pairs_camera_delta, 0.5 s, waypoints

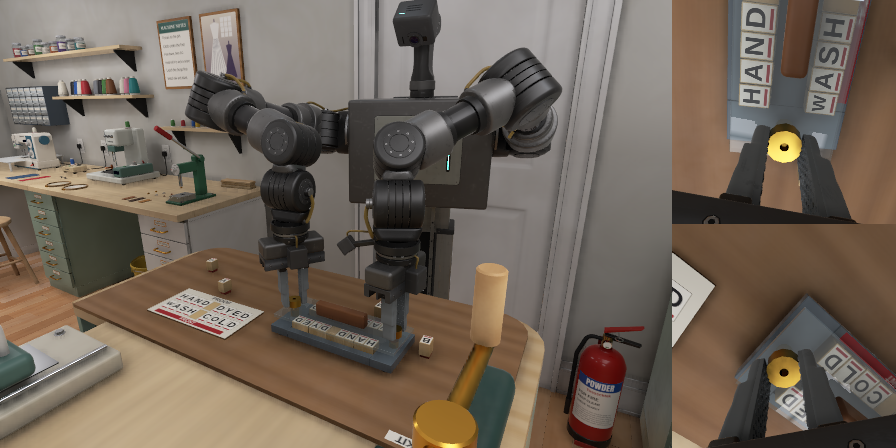R -79 139 778, 2 95 31, 92 -13 36, 23. L 96 168 674, 2 95 30, 62 -25 74, 23. Base. Camera 433, -2 -95 -30

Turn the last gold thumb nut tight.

R: position x=+0 y=+0 z=-1 rotation rx=+0.4 ry=+17.4 rz=+5.6 grip=+11 | L: position x=+0 y=+0 z=+0 rotation rx=+0.3 ry=+17.3 rz=+5.5 grip=+11
